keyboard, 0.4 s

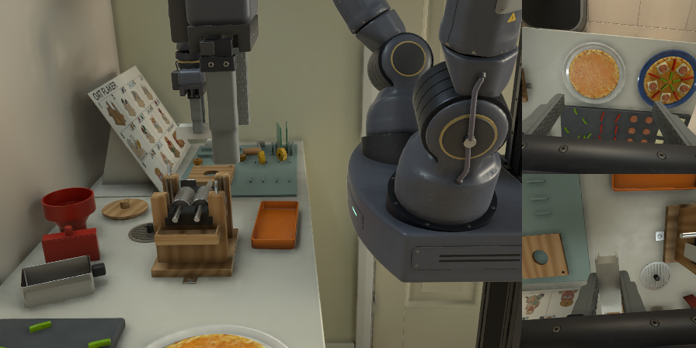R -138 279 1068, 1 100 0, -4 0 -100, 25. L -30 124 460, 0 100 0, -4 0 -100, 110. Base. Camera 1304, -1 34 94, 100 4 0

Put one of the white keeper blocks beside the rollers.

R> d5 r10 s94 x3
